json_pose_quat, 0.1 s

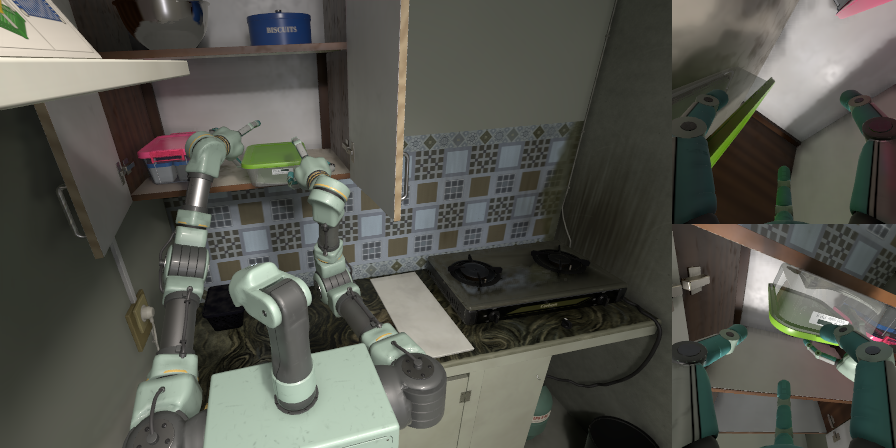R 580 -109 1616, 99 9 11, -11 98 19, 92, tips 0 -54 146, 46 27 147, -47 27 146. L 761 59 1650, 95 -31 -10, 32 87 38, 136, tips 0 76 147, 66 -37 147, -66 -38 147. Base. Camera -356 5 1864, 88 -19 -43, -23 -97 -4
{"right": {"position": [0.580, -0.109, 1.616], "rotation": [0.737, 0.034, 0.667, 0.106], "gripper": 0.092, "thumb": [0.000, -0.054, 0.146], "index": [0.046, 0.027, 0.147], "middle": [-0.047, 0.027, 0.146]}, "left": {"position": [0.761, 0.059, 1.650], "rotation": [0.671, 0.256, 0.695, 0.025], "gripper": 0.136, "thumb": [0.000, 0.076, 0.147], "index": [0.066, -0.037, 0.147], "middle": [-0.066, -0.038, 0.147]}, "base": [0.000, 0.000, 0.000]}

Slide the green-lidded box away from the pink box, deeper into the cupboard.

{"right": {"position": [0.571, -0.120, 1.601], "rotation": [0.744, 0.146, 0.630, 0.168], "thumb": [0.000, -0.055, 0.147], "index": [0.047, 0.027, 0.147], "middle": [-0.046, 0.027, 0.147]}, "left": {"position": [0.759, 0.012, 1.651], "rotation": [0.671, 0.256, 0.695, 0.024], "gripper": 0.137, "thumb": [0.000, 0.075, 0.146], "index": [0.065, -0.039, 0.146]}}
